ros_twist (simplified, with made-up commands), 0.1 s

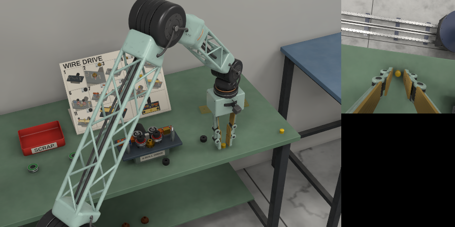R 401 -669 31, -1 0 -100, -1 100 0, 33. Base. Camera -893 1 1298, 75 -26 -61, -36 -93 -4

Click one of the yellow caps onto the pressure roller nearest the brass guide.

twist: {linear: {x: 0.001, y: -0.002, z: -0.017}, angular: {x: 0.00, y: 0.00, z: 0.00}}
gripper: {position: 0.027}
cmd_vel: {linear: {x: 0.000, y: 0.000}, angular: {z: 0.00}}
